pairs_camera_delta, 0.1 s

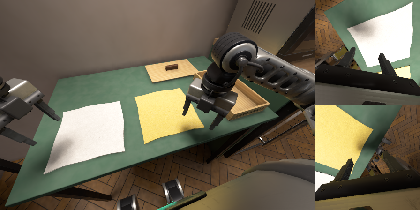R 133 43 374, -6 69 72, 82 44 -36, 83. L -307 62 308, 8 66 75, 29 -73 62, 65. Base. Head -17 49. Camera 414, 0 -66 -75

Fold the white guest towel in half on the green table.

R: position x=-54 y=+10 z=-6 rotation rx=-0.5 ry=+3.9 rz=+5.2 grip=-6 | L: position x=-10 y=+29 z=+1 rotation rx=-0.5 ry=-4.6 rz=-6.0 grip=-5 | base forward=+0 left=+0 turn_left=+0.0
